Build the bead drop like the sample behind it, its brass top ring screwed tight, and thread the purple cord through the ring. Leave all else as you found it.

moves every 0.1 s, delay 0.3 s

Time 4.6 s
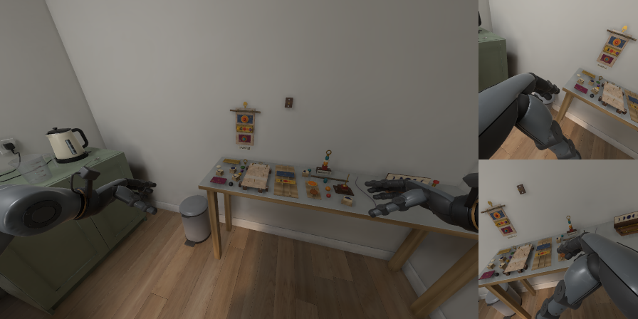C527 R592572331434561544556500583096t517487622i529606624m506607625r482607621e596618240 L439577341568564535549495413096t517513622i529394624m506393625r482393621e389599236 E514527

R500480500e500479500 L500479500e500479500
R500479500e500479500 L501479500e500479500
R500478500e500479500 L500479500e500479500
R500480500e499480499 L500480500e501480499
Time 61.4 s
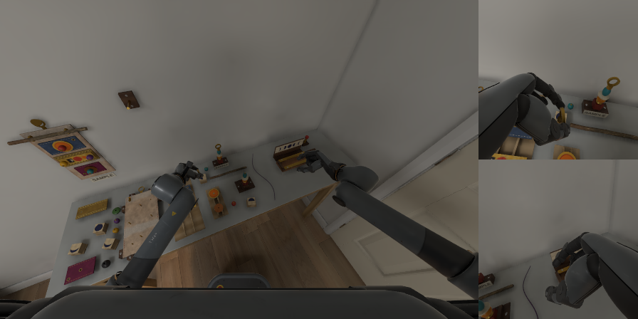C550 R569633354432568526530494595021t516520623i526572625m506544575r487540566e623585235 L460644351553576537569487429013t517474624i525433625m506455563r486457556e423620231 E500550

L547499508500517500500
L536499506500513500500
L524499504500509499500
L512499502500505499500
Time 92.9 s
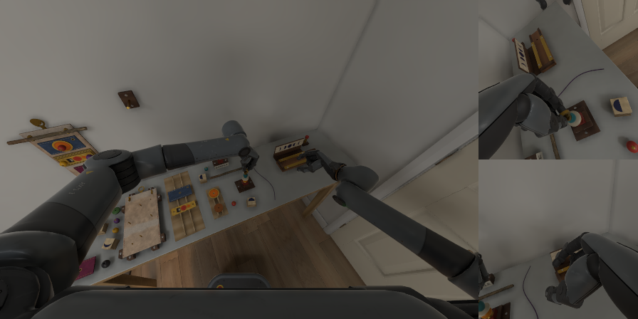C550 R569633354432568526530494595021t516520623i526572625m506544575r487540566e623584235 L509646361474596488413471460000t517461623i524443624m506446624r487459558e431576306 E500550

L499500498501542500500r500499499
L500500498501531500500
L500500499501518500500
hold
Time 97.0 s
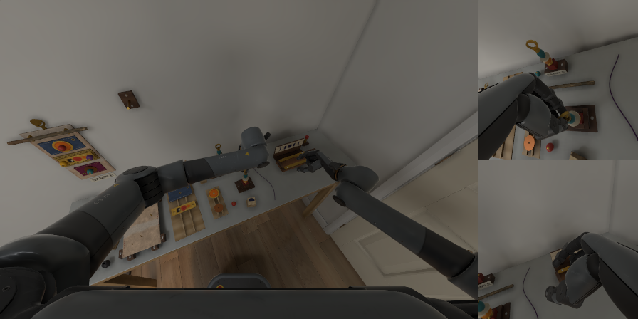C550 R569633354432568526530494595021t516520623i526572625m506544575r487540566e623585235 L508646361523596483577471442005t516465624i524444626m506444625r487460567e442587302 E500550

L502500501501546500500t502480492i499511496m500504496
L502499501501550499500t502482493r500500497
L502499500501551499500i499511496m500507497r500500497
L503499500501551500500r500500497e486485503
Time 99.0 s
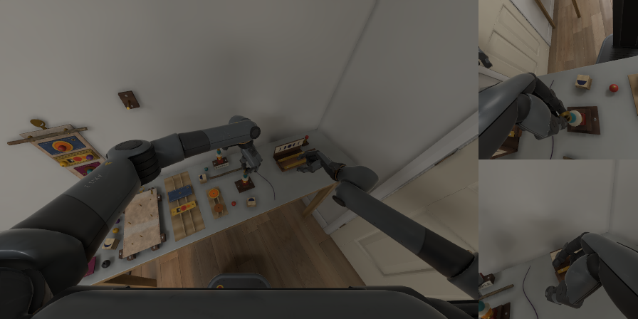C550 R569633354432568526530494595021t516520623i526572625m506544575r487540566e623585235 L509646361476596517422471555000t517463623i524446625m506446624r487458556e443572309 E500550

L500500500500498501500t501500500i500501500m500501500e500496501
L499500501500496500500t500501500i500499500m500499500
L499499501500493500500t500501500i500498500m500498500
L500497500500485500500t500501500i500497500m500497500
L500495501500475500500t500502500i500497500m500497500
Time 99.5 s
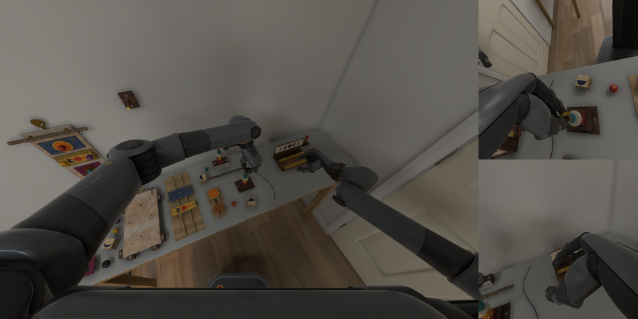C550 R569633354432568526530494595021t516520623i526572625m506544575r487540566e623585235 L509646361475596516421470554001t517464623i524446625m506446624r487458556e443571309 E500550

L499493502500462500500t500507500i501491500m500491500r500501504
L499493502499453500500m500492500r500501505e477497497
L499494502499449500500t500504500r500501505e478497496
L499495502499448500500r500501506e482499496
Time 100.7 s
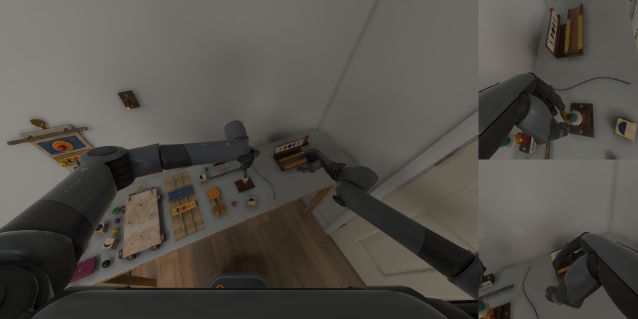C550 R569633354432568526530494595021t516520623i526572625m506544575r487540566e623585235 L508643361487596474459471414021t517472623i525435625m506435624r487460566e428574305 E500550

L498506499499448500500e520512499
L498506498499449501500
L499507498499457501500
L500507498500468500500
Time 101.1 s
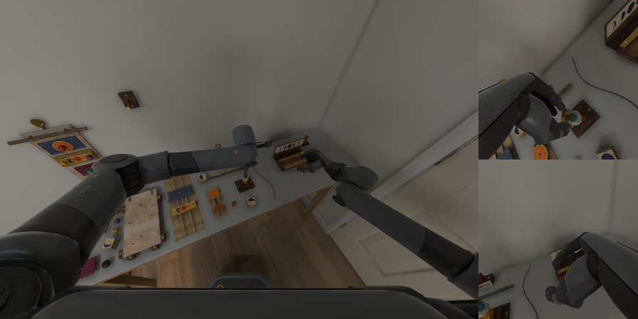C550 R569633354432568526530494595021t516520623i526572625m506544575r487540566e623585235 L508643361510596472531471410021t517472623i525435625m506435624r487460566e433579305 E500550

L500504499500483500500
hold
hold
hold
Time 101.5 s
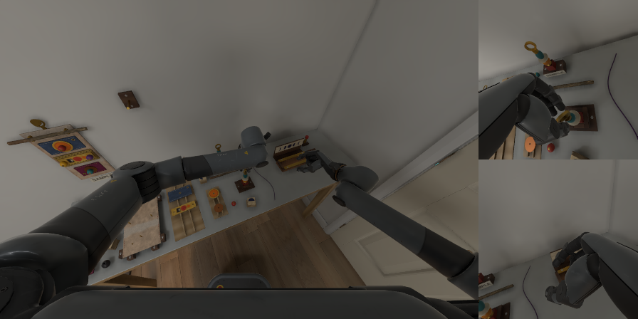C550 R569633354432568526530494595021t516520623i526572625m506544575r487540566e623585235 L507646361524596484578471445021t517472623i525435625m506435624r487460566e441585303 E500550

L499500500500501500500t500498500i500504500m500502500
L499500501500502500500t500495500i499506500m500504500
L499500501500503500500
L500499500500504500500t500496500i499506499m500504500
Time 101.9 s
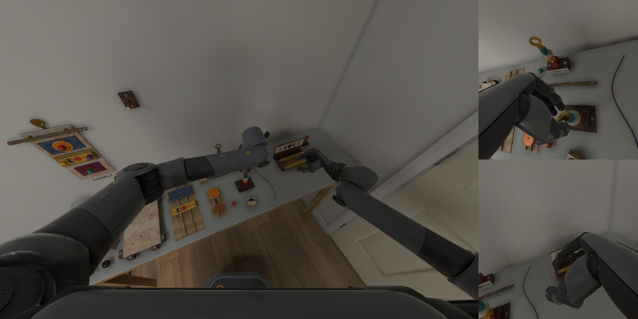C550 R569633354432568526530494595021t516520623i526572625m506544575r487540566e623585235 L508646361524596485581471449020t517472623i525435625m506435624r487460566e442585303 E500550

L500500500500505500500t500496500i499506499m500504500
L500500500500508500500t500496500m500504500
L501500500500517500500t500496500i500504500m500504500
L501500501500527500500t500501500i500499500m500504500e487491503
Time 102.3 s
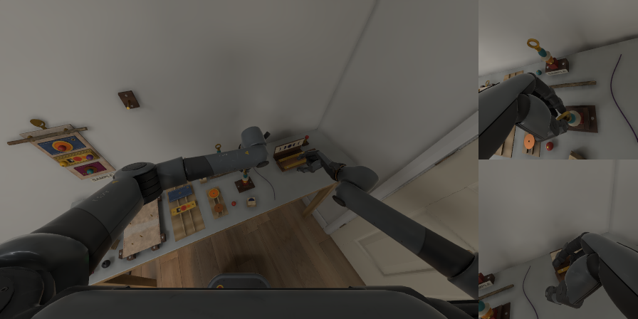C550 R569633354432568526530494595021t516520623i526572625m506544575r487540566e623585235 L507646361524596483578471445009t517467623i524442625m506439624r487460566e441585303 E500550

L501500502501539499500m500504500
L502500501501549499500m500505500
L502500500501553500500t501492498i500504499m500502499e481486502
L503499500501554500500t502478493i499511497m500506496r500500498
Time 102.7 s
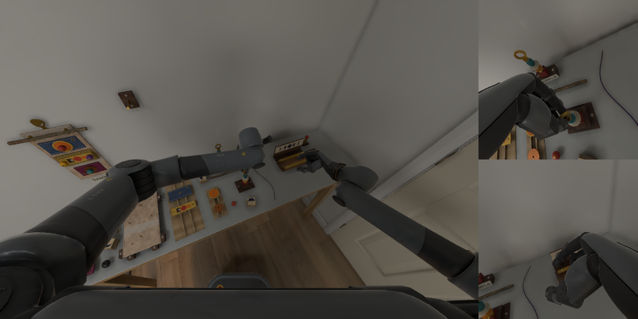C550 R569633354432568526530494595021t516520623i526572625m506544575r487540566e623585235 L507646361517596477558471424005t517466624i524444625m506444624r487460566e438583304 E500550

L503499500501554499500t504467485i499517493m500511492r500500497
L503500500501553499500t504467484i499518492m500514491
L503500499501553499500i499518492m500515491r500500497
L502499499501554500500r500500497
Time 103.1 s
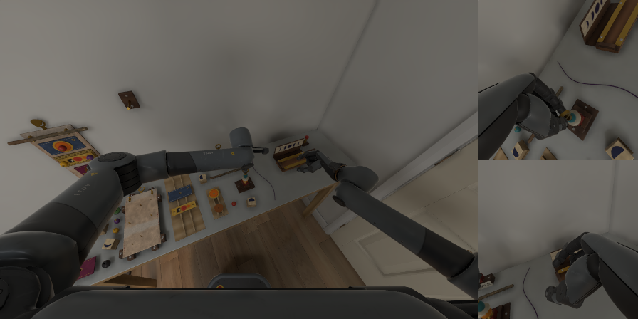C550 R569634354432568526530494595021t516520623i526572625m506544575r487540566e623585235 L508647362495596471487471405000t517463623i524445625m506447624r487459565e431578305 E500550

L502499498501554500500m500515492
L502499498501554500500r500500497
L501499498500554500500
L501500497500554500500
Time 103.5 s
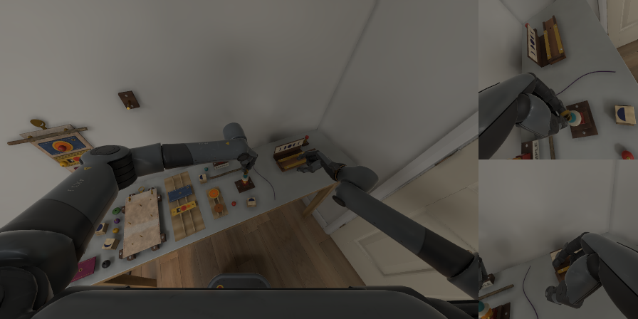C550 R569633354432568526530494595021t516520623i526572625m506544575r487540566e623585235 L508647362476596483423471443000t517462623i524447624m506447623r487459561e429573306 E500550

L500500497501554500500r500499498
L499500497501553500500e525496505
L499500498501544500500
L499500498501533501500m500514492r500499499
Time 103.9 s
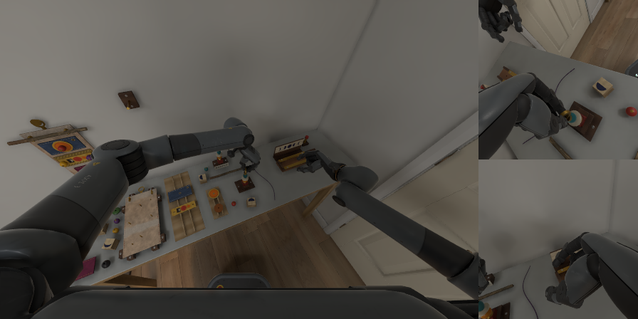C550 R569634354432568526530494595021t516520623i526572625m506544575r487540566e623585235 L509647361471596505406471515000t517462623i524447624m506447623r487459559e436571308 E500550

L499500499500519501500
hold
hold
hold
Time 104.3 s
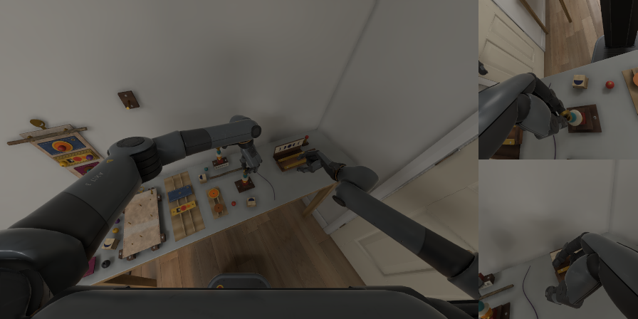C550 R569633354432568526530494595021t516520623i526572625m506544575r487540566e623585235 L509646361479596520430471565000t517462623i524447624m506448623r487458557e444570310 E500550

L499500500501498501500t501483494i499508497m500507497
L499500500501495501500t500499500i500501500m500501500
L499500501500491500500t500501500i500499500m500499500
L500499501500488500500t500501500i500499500m500498500
L500497501500481500500t500501499i500498499m500498499
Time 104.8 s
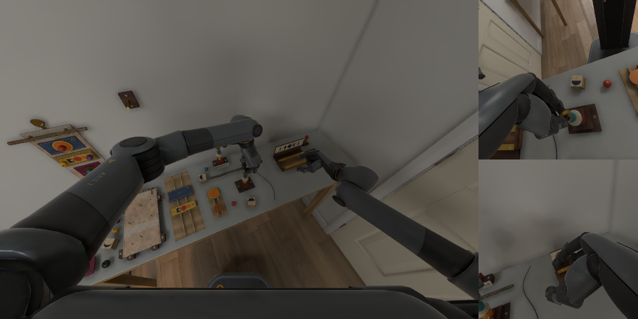C550 R569633354432568526530494595021t516520623i526572625m506544575r487540566e623585235 L509646361479596520431471566000t517463623i524447624m506447623r486458557e445570310 E500550

L500495501499473500500t500502499i500497499m500498499e485496500
L500493502499462500500t500508500i501490500m500491501r500501504
L500492502499452500500m500489501r500501505
L499494502499448500500t500504501m500492502r500501505
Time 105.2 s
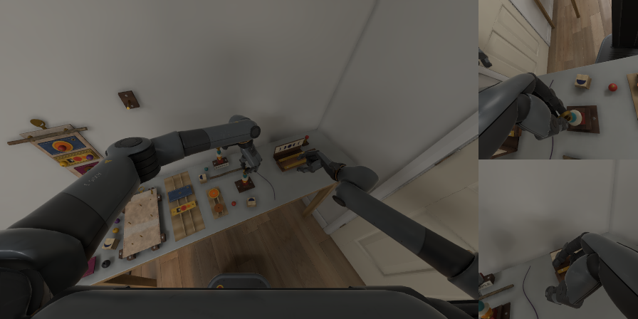C550 R569633354432568526530494595021t516520623i526572625m506544575r487540566e623585235 L509646361475596516419470551004t517465624i524445624m506445623r486458557e442571310 E500550

L499495502499447500500r500501505
L499497501499447500500r500501505
L498500501499447500500m500501500e488501496
L498500501499447500500
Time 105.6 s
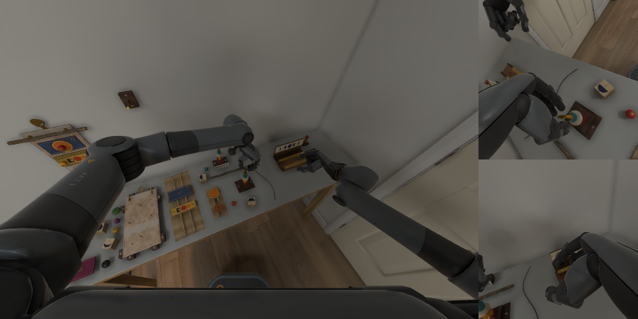C550 R569633354432568526530494595021t516520623i526572625m506544575r487540566e623584235 L508643362470595497405470491021t517472624i525435624m506435624r487459562e433569309 E500550

L498500501499447500500
L497500501499447500500
L497500500499447500500
L498502499499447500500e511511499
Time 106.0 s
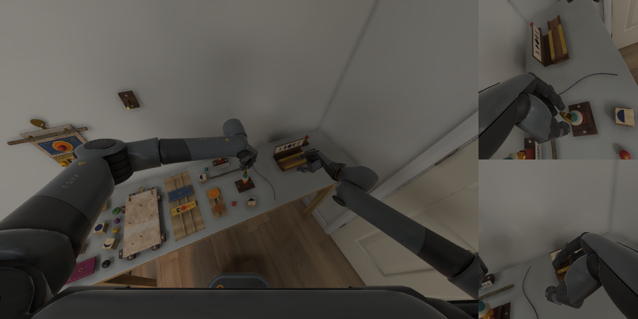C550 R569633354432568526530494595021t516520623i526572625m506544575r487540566e623585235 L508643362481595477439470426020t517472624i525435624m506435625r487460566e428570307 E500550

L498503499499447501500
L498506499499447501500
L498507498499448501500e522514498
L499507498499456500500e520510499
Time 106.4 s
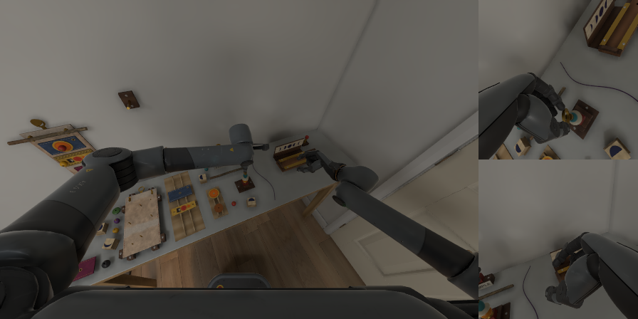C550 R569633354432568526530494595021t516520623i526572625m506544575r487540566e623585235 L508643362503596471509470405020t517472624i525435624m506435625r487460566e430575306 E500550

L499507498499467500500
L499504499500482501500
L500501500500494501500
hold
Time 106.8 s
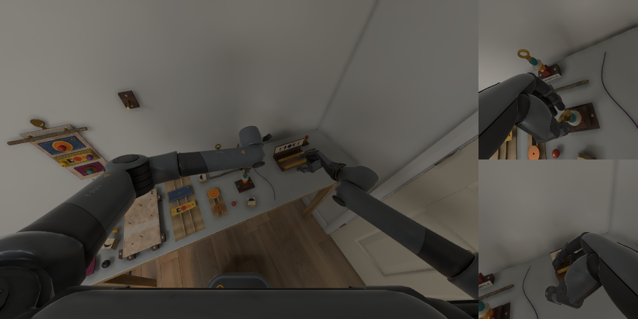C550 R569633354432568526530494595021t516520623i526572625m506544575r487540566e623585235 L507645361522596480570471435020t517472624i525435624m506435625r487460567e438581305 E500550

hold
Lt500496500i500502500m500503500
L500500500500502499500t500494500i500504500m500505500
L500500500500512499500t500494500i500504500m500505500
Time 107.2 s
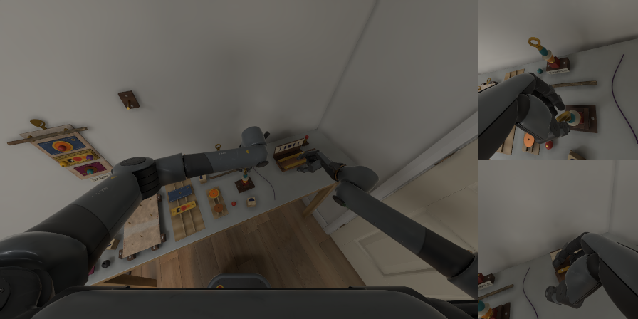C550 R569633354432568526530494595021t516520623i526572625m506544575r487540566e623585235 L507646361524596484580471448020t517472624i525435624m506435625r487460567e441582305 E500550

L500500501501523500500t500494500i500505500m500506500
L501500501501536500500t500494500i500505500m500506500
L501500501501545499500t500494500i500505500m500506500e481488503
L502499501501549499500t500499500i500499500m500506500
L502500501501548500500t500490496i500505498m500503498
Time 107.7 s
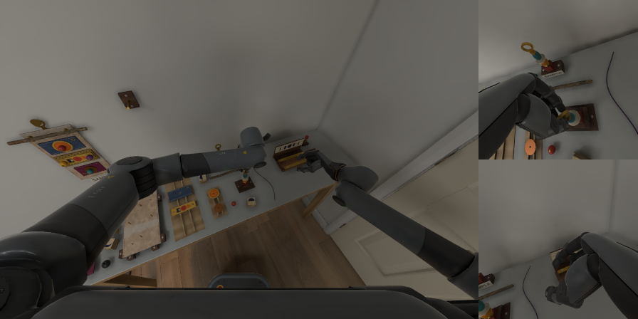C550 R569633354432568526530494595021t516520623i526572625m506544575r487540566e623585235 L507646361521596480570471435009t517465624i525439625m506441625r487460567e439581305 E500550

L502500500501540500500t501477491i499512496m500507495r500500498
L502500500501530499500t503466483i498519492m500512491r500500497
L501500500500517499500t503466482i498521491m500512492
Li498521491r500500497
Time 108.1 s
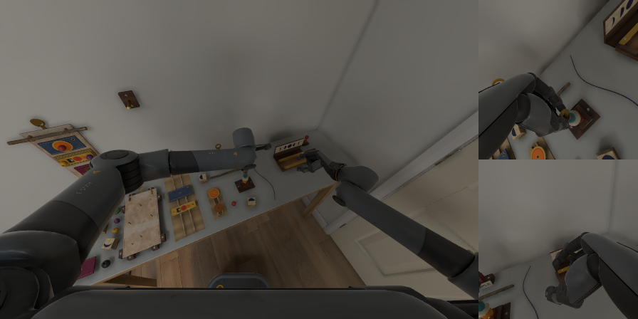C550 R569633354432568526530494595021t516520623i526572625m506544575r487540566e623585235 L508646362504596471513471405005t518464625i525438625m506448625r487460567e432576306 E500550

Lm500512493r500500497
hold
Lr500500497
hold
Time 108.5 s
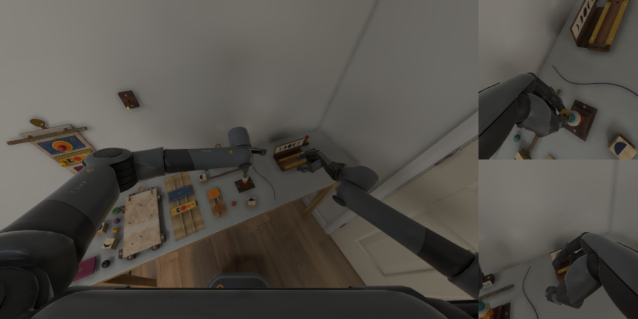C550 R569633354432568526530494595021t516520623i526572625m506544575r487540566e623585235 L508646362496596471485471405000t518461623i525441624m506449622r487460563e430575306 E500550

L501499499
L501498498r500499498
hold
hold
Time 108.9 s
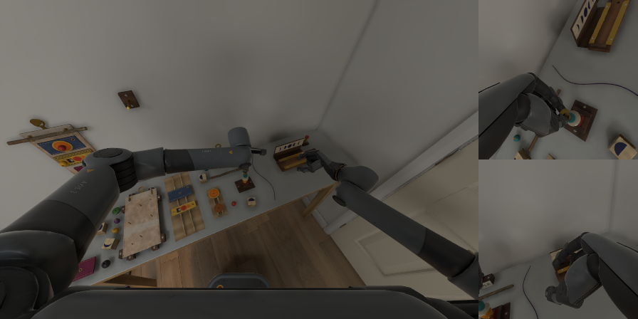C550 R569633354432568526530494595021t516520623i526572625m506544575r487540566e623584235 L508646362496596471486471405000t518461623i525441624m506449622r487460560e430575305 E500550

L500499499t502467483m500513493r500499499
hold
L500499499500504500500e499494502
L501499499500511500500e499494502
L501499499499518500500
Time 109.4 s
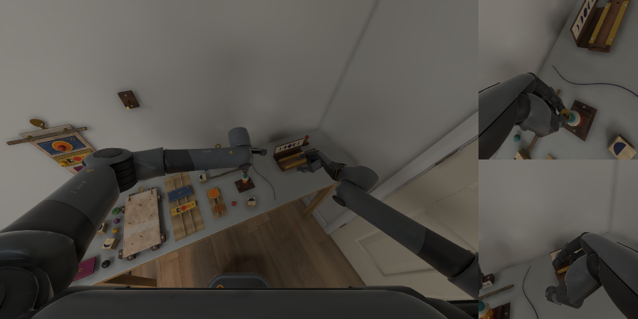C550 R569633354432568526530494595021t516520623i526572625m506544575r487540566e623585235 L508646361496596472486471405000t518461623i525441625m506448623r487458557e429575305 E500550

L501499499499524500500
L502499499500528499500
L502499499500529499500
L501499498500529500500
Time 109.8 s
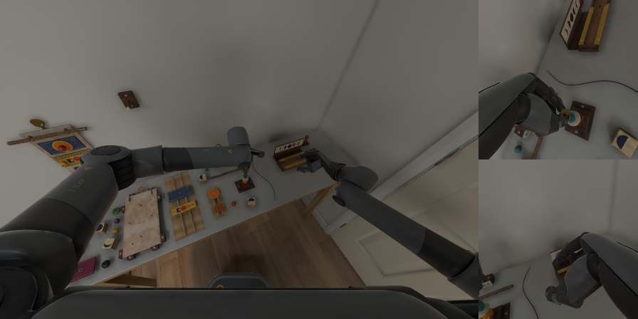C550 R569633354432568526530494595021t516520623i526572625m506544575r487540566e623585235 L508646361490596473468471410000t518461623i525440625m506448623r487458557e429573306 E500550

L501499498500530500500
L501499499500527500500
L501499499500521500500e505493504
L500499499500514500500t501467483m500511494r500499499
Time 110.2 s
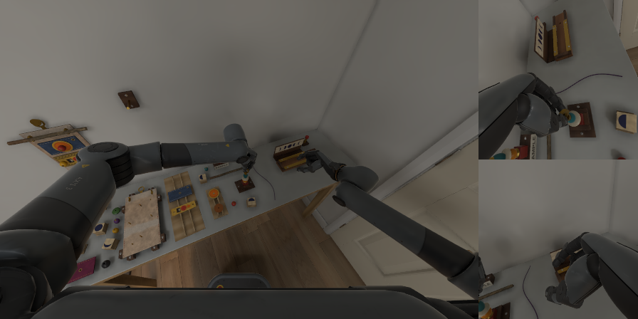C550 R569633354432568526530494595021t516520623i526572625m506544575r487540566e623585235 L508646361480596480434471431000t518461623i525440625m506449623r487458557e429571306 E500550

L500499499
hold
L500499499499501501500
hold
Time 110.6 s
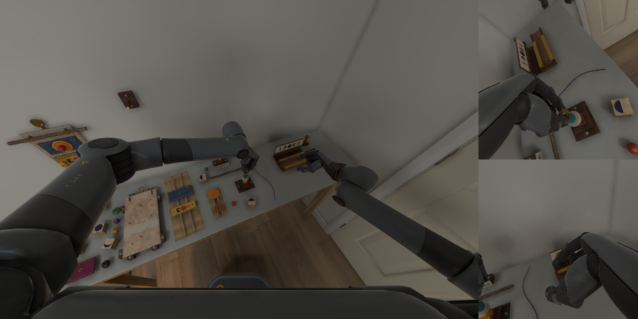C550 R569633354432568526530494595021t516520623i526572625m506544575r487540566e623585235 L509646362476596486418472451000t519461623i525440625m506450622r486457557e430569308 E500550

hold
L500499499500507500500
L500499498500514500500
L500499498500521500500
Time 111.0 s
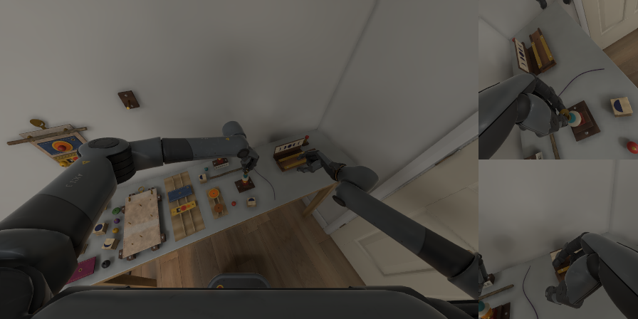C550 R569633354432568526530494595021t516520623i526572625m506544575r487540566e623585235 L509646362475596485418471451000t519461623i525440625m506450623r486457556e430569308 E500550

L500499498500525501500t500467483m500510494
L501499498500527501500
L501499498500527501500
L500499498500523500500
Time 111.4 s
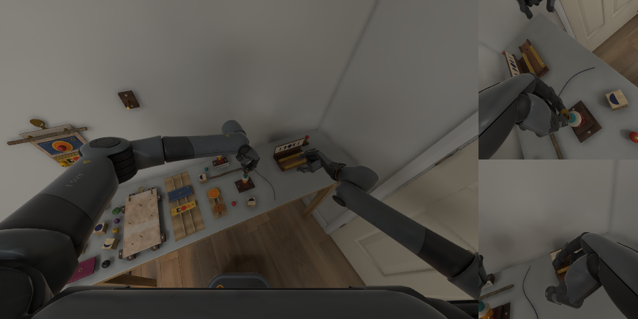C550 R569633354432568526530494595021t516520623i526572625m506544575r487540566e623585235 L509646361473596492409472471000t519461623i525440625m506450623r486457556e431569308 E500550

L500499499500518500500
L500499499500511501500
hold
hold
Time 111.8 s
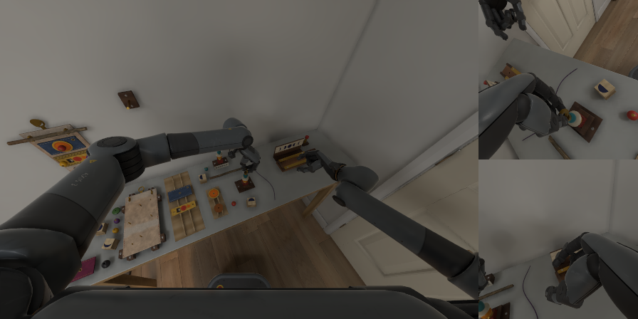C550 R569633354432568526530494595021t516520623i526572625m506544575r487540566e623585235 L509646361472596501404472503000t519461623i525440625m506450622r486457556e434569309 E500550

Lt499467483i498522491m500508495
hold
L499499500
L498499500
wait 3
L500499499500506501500
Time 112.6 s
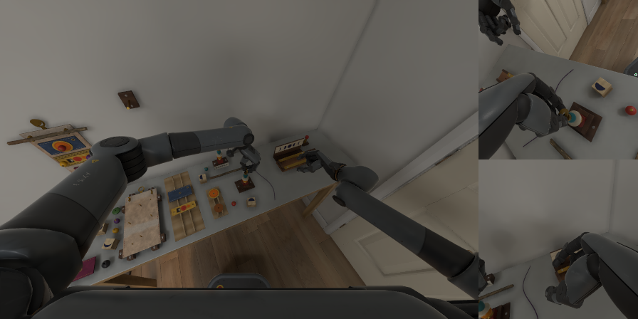C550 R569633354432568526530494595021t516520623i526572625m506544575r487540566e623585235 L509646361472596503405472509000t518461623i525439625m506450623r486457556e436569309 E500550

L500499499500513501500
L500499499500519500500
L500500498501521500500e510497503
L500500498501519501500
L499499499500516501500t498467483m500508496
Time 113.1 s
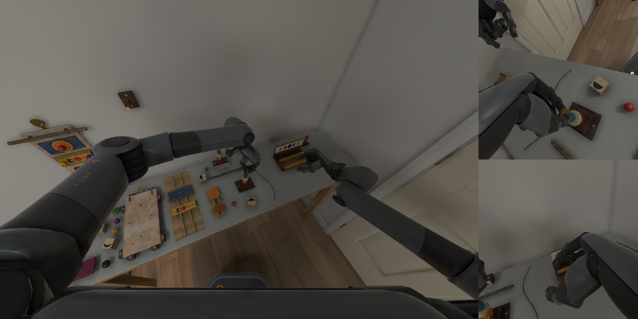C550 R569633354432568526530494595021t516520623i526572625m506544575r487540566e623585235 L509646361472596505406471516000t518461623i525439625m506450623r486457556e437569309 E500550

hold
L499500499500504501500
hold
hold
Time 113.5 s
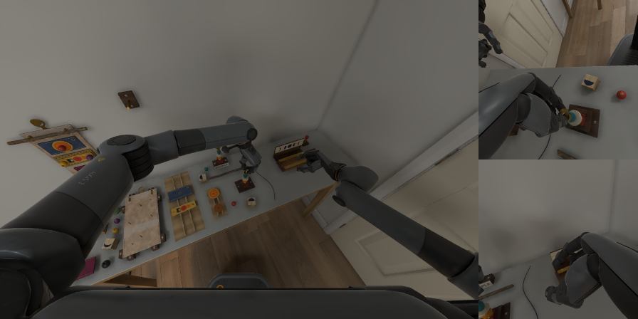C550 R569633354432568526530494595021t516520623i526572625m506544575r487540566e623585235 L509646361475596512413472540000t518461623i525439625m506450622r486457556e440569310 E500550

L500500500500498501500t498483493i499512496m500504498
L500500500500493501500t500499500i500501500m500500501
L500500500500488501500t500501500i500499500m500499500
L499500501500483501500t500501500i500498500m500498500
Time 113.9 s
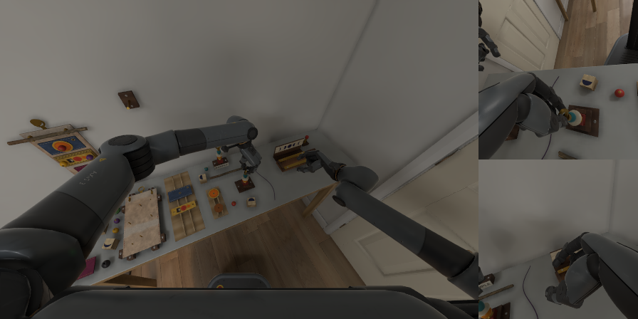C550 R569633354432568526530494595021t516520623i526572625m506544575r487540566e623585235 L509646361475596513414472542000t518461624i525439625m506450623r486457556e440569310 E500550

L500500501499478500500t499501499i500497500m500498499
L500499501499476500500t500502499i500497500m500497499
L499499501500478500500t499509499i501493499m500488500r500502504e489496499
L500499500500483500500t499512499m500484501r500503506
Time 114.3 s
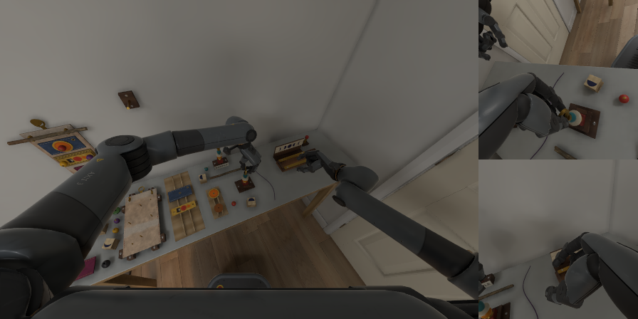C550 R569633354432568526530494595021t516520623i526572625m506544575r487540566e623585235 L509646361472596508408471526004t518464624i525438625m506448623r486457556e438569310 E500550

L500497500500490500500t499508500i500497499m500489501r500502507
L500495500500496500500t499503500i500501500m500496501r500501506
L500490501m500500501r500500504
L500487500r500500503
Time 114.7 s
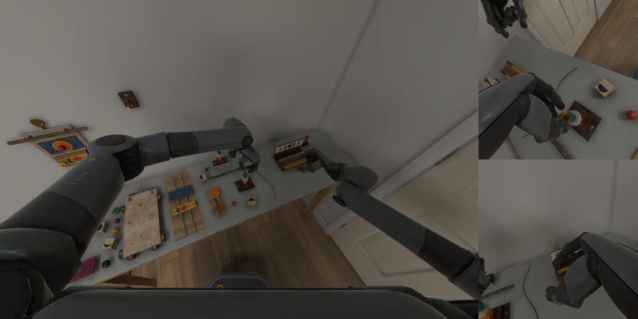C550 R569633354432568526530494595021t516520623i526572625m506544575r487540566e623585235 L508646361471596499404471496020t518471623i525432625m506437623r487459560e434568309 E500550

L500487500
L499489499
L499493500
hold
